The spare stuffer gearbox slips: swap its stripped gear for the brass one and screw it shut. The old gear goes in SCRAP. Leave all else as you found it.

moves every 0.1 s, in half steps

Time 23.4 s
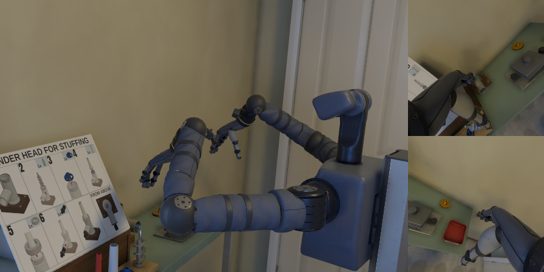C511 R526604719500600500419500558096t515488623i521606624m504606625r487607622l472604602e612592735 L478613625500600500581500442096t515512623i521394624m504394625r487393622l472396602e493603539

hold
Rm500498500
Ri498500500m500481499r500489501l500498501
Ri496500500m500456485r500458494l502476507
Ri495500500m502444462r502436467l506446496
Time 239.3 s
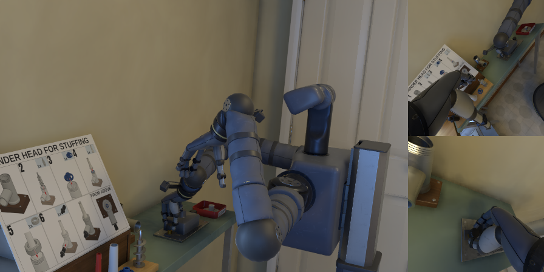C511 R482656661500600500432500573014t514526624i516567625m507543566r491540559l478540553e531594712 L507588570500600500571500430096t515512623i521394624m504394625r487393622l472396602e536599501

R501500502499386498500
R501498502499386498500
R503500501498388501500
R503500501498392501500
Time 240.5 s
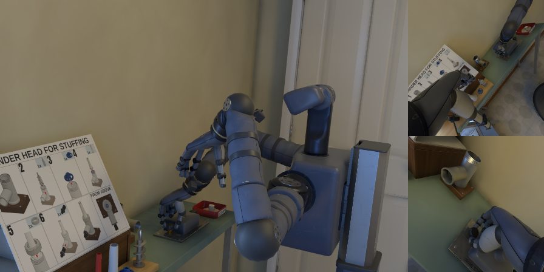C511 R482656661500600499405500530010t513529624i516565625m506543571r490540563l479539557e541590728 L507588570500600500572500430096t515512623i521394624m504394625r487393622l472396602e535600501

R497498499502616499500t504519495m500500497r500500497l501500498
R497498499502616499500m500500497r500500497l501501498
R497498499502614499500t505519494m500500497l500501498e458538411
R499498498502592499500t503511497i500491498m500500499r500500499l500500499
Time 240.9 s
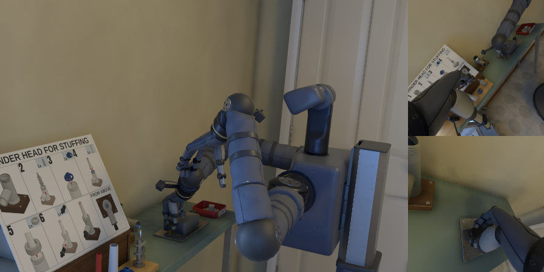C511 R482656661500600499457501591010t512529624i516565625m506543567r490540560l479540554e531594710 L507588570500600500571500430096t515512623i521394624m504394625r487393622l472396602e535599501

R500498500502548499500t501501500i500499500m500500502r500500501l500499501
R498498501503494501500t501498500i500501500m500500502r500500502
R498498501500438500500
R501500502500400500500
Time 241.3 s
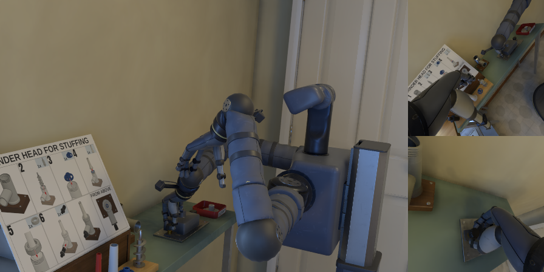C511 R481656661500600500442500581014t513526624i516566625m506543569r491540562l479539556e530595710 L507588570500600500571500430096t515512623i521394624m504394625r487393622l472396602e536599501

R501500502500388500500
R501500502498386501500
R503500501497386499500
R503500501498390501500i500499500
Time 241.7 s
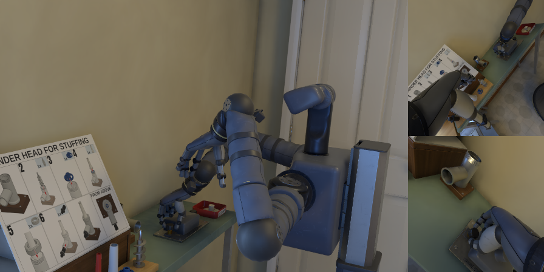C511 R482656661501600500401501511014t513526624i516567625m506543569r491540562l479539556e540591728 L507588570500600500571500430096t515512623i521394624m504394625r487393622l472396602e536599501

R500500500498396501500
R500500500498408501500t502501500i499501500m500500505r499500504l500500504e537490542
R500500500498446501500t502509499i500494499m500500503r499501503l500500503
R498498501498492501500t503516496i502486496m500501500r500501499l500501500
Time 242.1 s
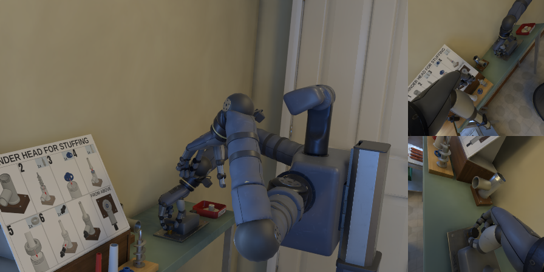C511 R482656661500600500408500460012t515528624i516566625m506543572r490540565l479539559e547590737 L507588570500600500572500430096t515512623i521394624m504394625r487393622l472396602e535600501

R500500500500544500500t502516496i502485496m500500497r500500497e486508486
R500500500500582500500t501512497i501490497m500500497r500500497l501501497
R499500498500602500500t502514496i501487496m500500497r500500497l501501498
R497500499500610500500t502516496i501485496m500500497l501501498
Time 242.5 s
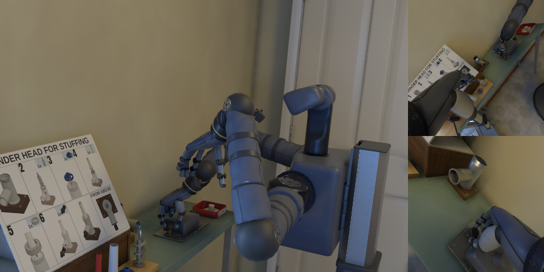C511 R482656661500600500402501519011t514529624i516565625m506544568r490540561l479540555e542591731 L507588570500600500572500430096t515512623i521394624m504394625r487393622l472396602e535600502

R498500501500614500500t503518495i502484495m500500497r500500497l500500498
R498500501502616499500t503519494i502484495m500500497l500500498
R500500500502616499500t504520494m500500497r500501497l500500498
R500498500502612499500l500501498e464532417
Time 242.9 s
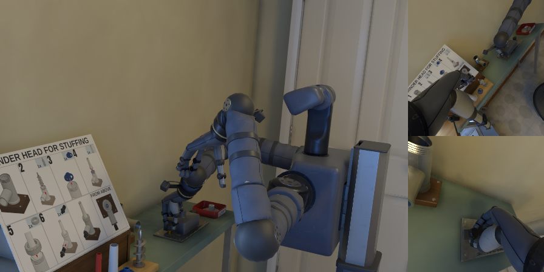C511 R482656661500600499440501580011t513529624i516564625m506544565r490540558l479541553e532593713 L507588570500600500572500430096t515512623i521394624m504394625r487393622l472396602e535600502

R500498500502576499500m500501498 Le502500499
R500500500502532499500
Rr499501499l500501499
hold
